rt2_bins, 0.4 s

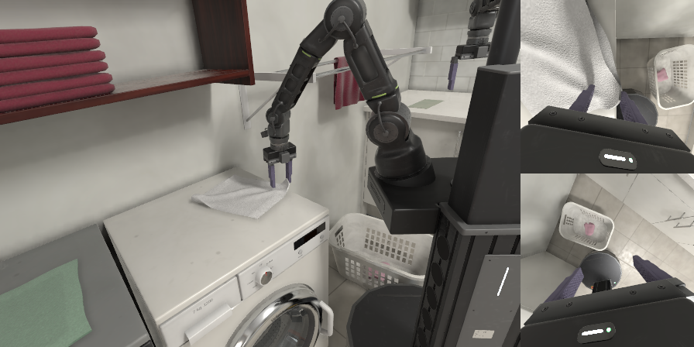R 434 -197 1144, 0 0 -100, 0 -100 0, 110. L 185 530 891, 8 4 -100, 50 -86 0, 56. Camera -745 458 1377, 89 14 -43, 11 -99 -10

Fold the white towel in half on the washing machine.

0 128 128 128 128 128 128 0 100 121 140 127 131 113 113
